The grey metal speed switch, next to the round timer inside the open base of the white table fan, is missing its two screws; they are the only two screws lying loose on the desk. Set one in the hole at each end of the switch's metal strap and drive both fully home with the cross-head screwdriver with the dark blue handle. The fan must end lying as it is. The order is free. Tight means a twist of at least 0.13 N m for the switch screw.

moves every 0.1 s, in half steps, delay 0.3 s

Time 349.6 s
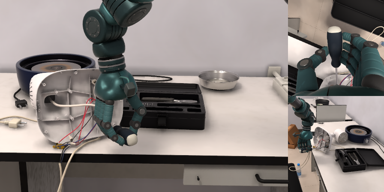C519 R488602491510599488409504459024t500477645i535519646m512520646r488518646l465516646

R503498505487504525500
R505498505487506525500
R505500505489504526500
R503500503489504526500
R503500503489504526500
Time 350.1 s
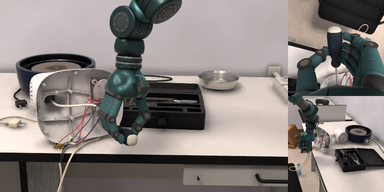C519 R489602491490597479409483462024t500477645i535519646m512520646r488518646l465516646

R503502505489504524500
R503502505487504523500
R505502505487504525500
R505502505489504526500
R503502503489504526500
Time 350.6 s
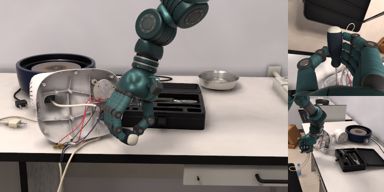C519 R489602491470591471414461468024t500477645i535519646m512520646r488518646l465516646

R503502503489504526500
R503502505489504524500
R503502505489504524500
R503504503489504526500
R503502503489504526500
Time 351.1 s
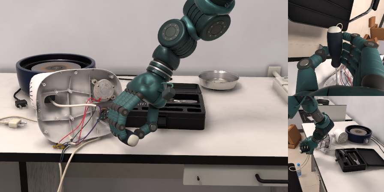C519 R490602491449578464425439476024t500477645i535519646m512520646r488518646l465516646

R503502503487504525500
R501502502487504525500
R501504502489504526500
R503504503489506526500
R503504503489504526500
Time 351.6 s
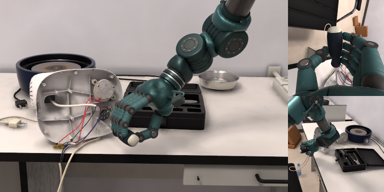C519 R491602492434563459437424485024t500477645i535519646m512520646r488518646l465516646

R501504502489504524500
R501504502489504524500
R501504502489504526500
R501504502489504526500
R501506502489504526500
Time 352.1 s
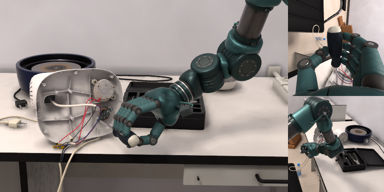C519 R491603492420542457456410495024t500477645i535519646m512520646r488518646l465516646

R501504502489504524500
R501502502493504517500
R501500502496502507500
R499500502
hold
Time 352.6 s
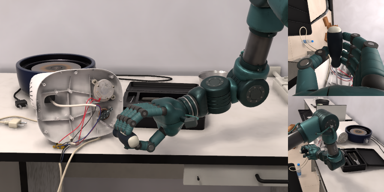C519 R491604492413523457473404504024t500477645i535519646m512520646r488518646l465516646

hold
R500500500
R501500498
R501500496
R501498496501498498500
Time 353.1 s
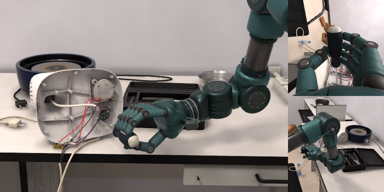C519 R491604492412521457475403505024t500477645i535519646m512520646r488518646l465516646

R501496498506498487500
R498494499513496477500
R498494499515494469500
R498494499515494467500
R498494499515494467500
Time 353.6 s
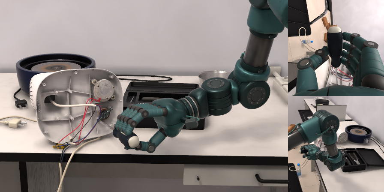C519 R491603491415530456467406501024t500477645i535519646m512520646r488518646l465516646

R496494499515496467500
R496494499515496467500
R496494499515494467500
R496494501515494467500
R494494498515494467500
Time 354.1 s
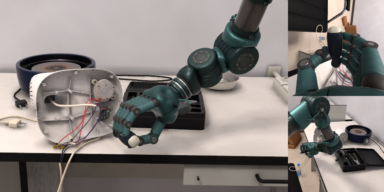C519 R491603491430558459441420487024t500477645i535519646m512520646r488518646l465516646

R494496498515494467500
R494496498515494467500
R494496498515496467500
R495496496517496467500
R494496498517494469500
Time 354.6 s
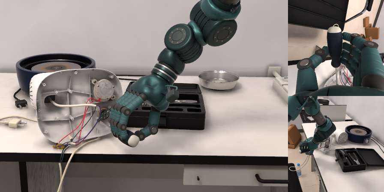C519 R490602491456583465420446473024t500477645i535519646m512520646r488518646l465516646

R494496498515494469500
R494498498515494467500
R493498496515494467500
R493498496515494467500
R495498496515496467500
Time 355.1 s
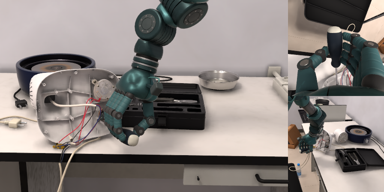C519 R490602491480595475411472465024t500477645i535519646m512520646r488518646l465516646

R492500498515496467500
R492502498515494467500
R493502496517494467500
R495502496517494467500
R495502496516494465500
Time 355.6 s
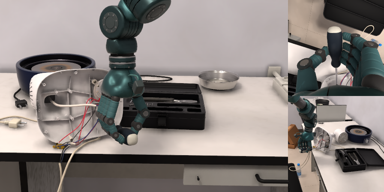C519 R488601490509599488409503459024t500477645i535519646m512520646r488518646l465516646

R495502496515494467500
R495502496510496480500
R499502498
hold
hold
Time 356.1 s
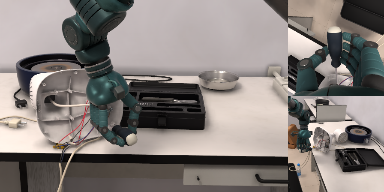C519 R488601490535594500415532457024t500477645i535519646m512520646r488518646l465516646

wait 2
R499502502
hold
R499500502
Ri500487495m500486495l500491497
R499500502
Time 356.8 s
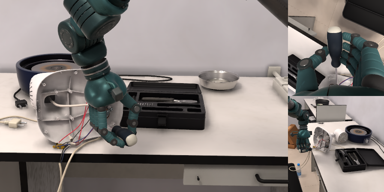C519 R488602490535594501416532457024t500477645i535519646m512520646r488518646l465516646

R499500502
hold
hold
R499500502
R499500504
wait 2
R499500504498500506500
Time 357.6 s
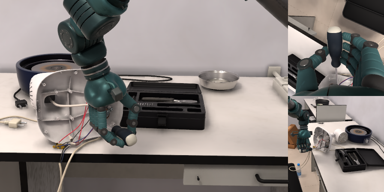C519 R488602490535594501416532457024t500477645i535519646m512520646r488518646l465516646

R501500504495502511500
R501498504494502513500
R501498504494502515500
R501500504491502516500
R503498505490504520500
R503498505490504522500
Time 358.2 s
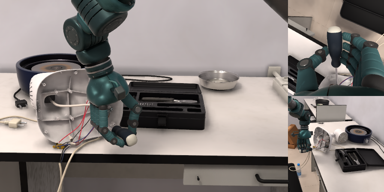C519 R488602490529596498413525457024t500477645i535519646m512520646r488518646l465516646

R503498505489504524500
R503500505489504526500
R503498505489504526500
R503498505487504525500
R503498505487504525500
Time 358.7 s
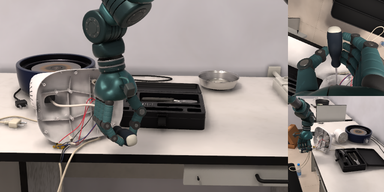C519 R488602491512599490409506458024t500477645i535519646m512520646r488518646l465516646

R503500505489504526500
R503500505489504526500
R505500505489504526500
R505500505487504523500
R503500505487504523500
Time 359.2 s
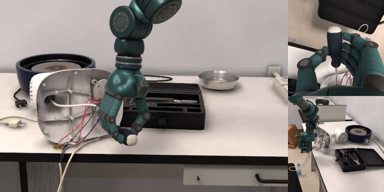C519 R489602491490597480409483462024t500477645i535519646m512520646r488518646l465516646

R503502503489504526500
R503502503489504526500
R505502505489504526500
R503500505489504526500
R503500505489504526500
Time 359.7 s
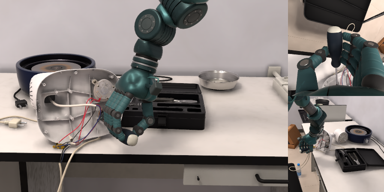C519 R489602491469591471414461468024t500477645i535519646m512520646r488518646l465516646

R503502503487504523500
R503502503487504523500
R503502505489504526500
R503504503489504526500
R503504503489504526500
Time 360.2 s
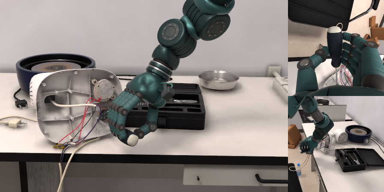C519 R490602491450579464423441476024t500477645i535519646m512520646r488518646l465516646

R503504503489504526500
R503502503489504526500
R503502503489504526500
R501504502487504525500
R501504502489504526500
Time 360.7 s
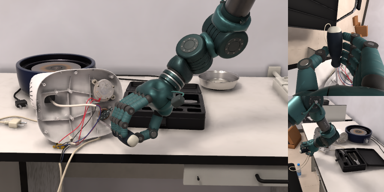C519 R491603492432561459439422486024t500477645i535519646m512520646r488518646l465516646

R501504502489504526500
R501504502489504524500
R503504503489504524500
R501504502489504526500
R501504502489504526500
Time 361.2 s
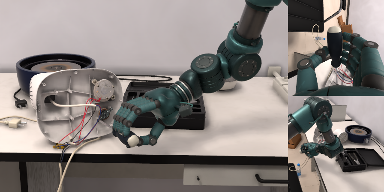C519 R491603492421543457454411495024t500477645i535519646m512520646r488518646l465516646

R501504502489504524500
R501502502491502516500
hold
hold
R500500500
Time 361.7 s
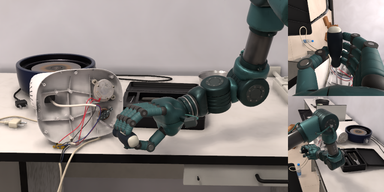C519 R491604492413522457474404505024t500477645i535519646m512520646r488518646l465516646

R501498496
hold
R501498498502500499500
R499498498508498488500
R499496498511496476500
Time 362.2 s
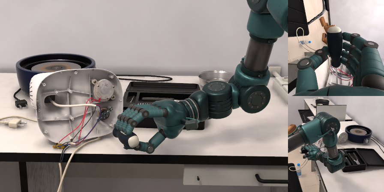C519 R491604491412521457474404505024t500477645i535519646m512520646r488518646l465516646

R498494499513494468500
R498494499515494467500
R496492499515494467500
R496494499515494469500
R496494501515494467500
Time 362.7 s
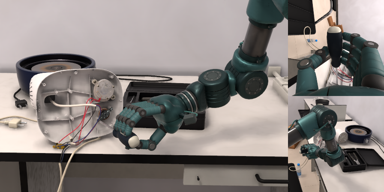C519 R491603491419539456458409497024t500477645i535518646m512520646r488518646l465516646

R496494499515494467500
R496494499515496467500
R496496499515496467500
R494496498515494467500
R494496498517494467500
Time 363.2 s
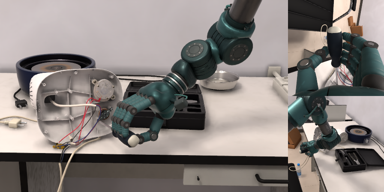C519 R491602491436566460435426483024t500477645i535518646m512520646r488518646l465516646

R494496498517494467500
R494496498515494467500
R494496498515494467500
R494496498515494467500
R495498496515496469500
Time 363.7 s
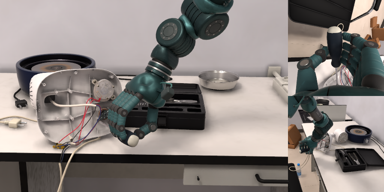C519 R490602491460586468418451471024t500477645i535518646m512520646r488518646l465516646

R493500496515496467500
R494498498515494467500
R493498496515494467500
R493500496517494467500
R493502496517494467500
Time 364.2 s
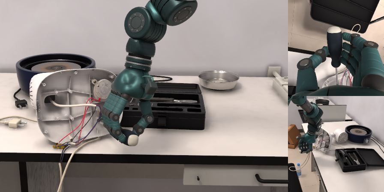C519 R489602490492598480409485462024t500477645i535518646m512520646r488518646l465516646

R495502496515494467500
R494502498515494467500
R495502496515494467500
R495502496515494469500
R497502497510496480500
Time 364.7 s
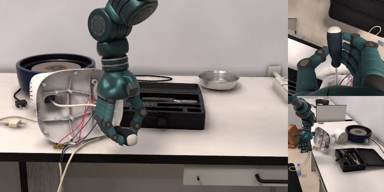C519 R488601490518598492410513458024t500477645i535518646m512520646r488518646l465516646

R496502499505498491500
R499502502
hold
hold
R502498501
